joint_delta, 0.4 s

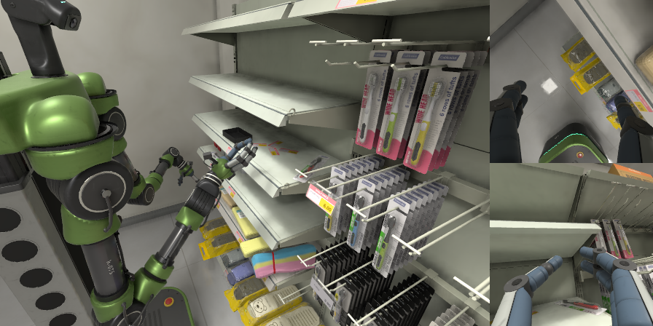R joints -25 -12 139 47 -6 19, 492 -102 1133, 71 -25 66, -28 -96 -6, 26, tips 0 -22 146, 12 21 147, -12 21 147. L joints 55 10 93 42 -95 83, 422 572 634, 16 17 -97, 72 -70 0, 126, tips 0 75 145, 12 -74 147, -12 -74 147. Torso joints 436. Camera 180 -714 1418, 39 80 -45, 90 -44 -1

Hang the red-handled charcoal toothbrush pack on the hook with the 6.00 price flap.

R594611505493163705501t500500500i500500500m500500500
